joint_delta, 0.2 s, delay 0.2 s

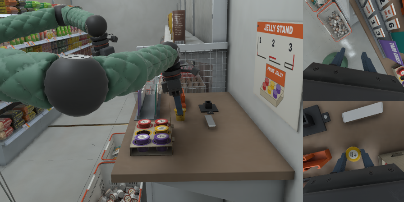R joints 82 45 -86 95 -105 86 -106, 867 -258 43, 16 -7 -99, -40 -92 0, 43. L joints 103 33 -99 118 -92 85 -74, 674 27 148, 17 6 -98, 36 -93 0, 50. Torso joints 587. Base. Camera 443 -1122 375, 33 90 -29, 93 -36 -5

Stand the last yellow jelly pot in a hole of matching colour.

R505500503500505506499497 B500500500
